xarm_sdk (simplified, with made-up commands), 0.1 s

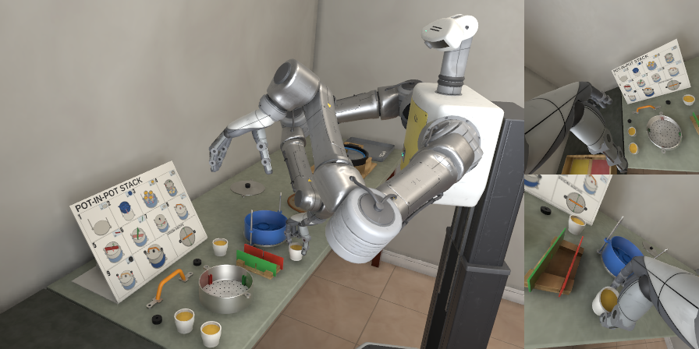R 429 -24 46, 0 0 -100, 71 -71 0, 30, tips 13 16 134, 17 77 135, 7 47 70, -11 45 62. L 560 289 444, 0 0 -100, -100 0 0, 104, tips 9 10 133, 25 -112 135, 6 -113 135, -11 -113 131. Base. Camera 404 1230 822, 11 -92 -39, -99 -13 4
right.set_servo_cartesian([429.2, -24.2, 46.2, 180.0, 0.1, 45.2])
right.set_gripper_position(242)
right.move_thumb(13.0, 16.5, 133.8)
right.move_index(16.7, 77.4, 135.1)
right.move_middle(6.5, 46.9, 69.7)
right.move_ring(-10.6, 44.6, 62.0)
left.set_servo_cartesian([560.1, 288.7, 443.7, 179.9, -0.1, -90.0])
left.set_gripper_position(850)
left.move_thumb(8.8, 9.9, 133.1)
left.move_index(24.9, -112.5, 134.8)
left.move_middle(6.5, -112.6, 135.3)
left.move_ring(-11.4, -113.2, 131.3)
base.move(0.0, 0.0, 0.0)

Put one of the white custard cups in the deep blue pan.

right.set_servo_cartesian([432.2, -30.3, 72.4, 180.0, 0.2, 43.7])
right.set_gripper_position(118)
right.move_thumb(14.0, 31.3, 131.8)
right.move_index(18.6, 63.1, 132.2)
right.move_middle(6.5, 47.9, 68.6)
right.move_ring(-10.6, 44.8, 60.9)
left.set_servo_cartesian([559.9, 288.9, 443.8, 179.8, -0.1, -90.0])
base.move(0.1, 0.0, 0.0)
